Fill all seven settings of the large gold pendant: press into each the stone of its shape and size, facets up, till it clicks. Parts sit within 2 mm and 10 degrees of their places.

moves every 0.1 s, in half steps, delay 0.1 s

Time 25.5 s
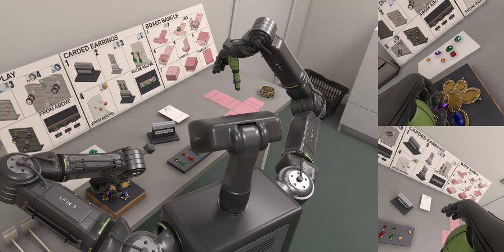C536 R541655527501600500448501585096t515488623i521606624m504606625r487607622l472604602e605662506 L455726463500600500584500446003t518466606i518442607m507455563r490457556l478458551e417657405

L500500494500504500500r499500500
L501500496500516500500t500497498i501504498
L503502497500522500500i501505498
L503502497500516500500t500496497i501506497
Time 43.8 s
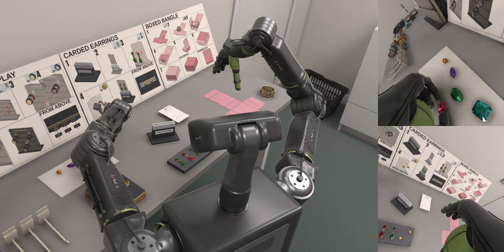C536 R541655527501600500448501585096t515488623i521606624m504606625r487607622l472604602e605661506 L436734500500600500569500573011t518472607i518435608m506456574r490459566l479461560e450669444

Li501506500
Lt500499500i501506500
Lt500498500i501506500
Lt500500499i500502498
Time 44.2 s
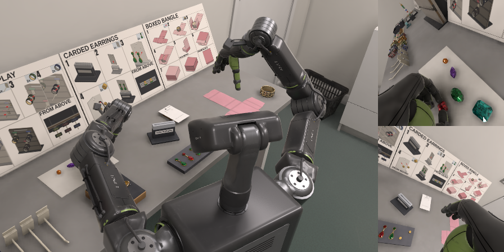C536 R541655527501600500448501585096t515488623i521606624m504606625r487607622l472604602e605661506 L436734500500600500569500573006t518469607i518440609m506457574r490459566l479461560e450669444

Lt500497498i500503497m500500498r500500499l500499498
Lm501500497r500500497l500500498
Lt500494498i501506498l500500497
Li501507497m500500497r500500497l500500497
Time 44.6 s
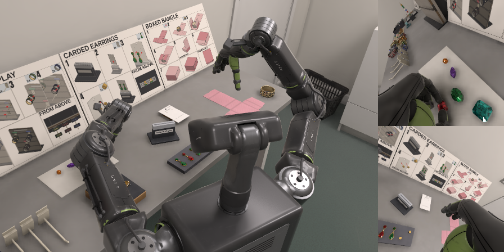C536 R541655527501600500448501585096t515488623i521606624m504606625r487607622l472604602e605661506 L436734500500600500569500573005t518469607i518440608m506456572r490459564l479461558e450669444

L499492497t500494497i501508496m500500497r500500497
L499482497i502509496m500500497l501499498
L501474496t501493496m500500497r500500497l501499498
L501472496
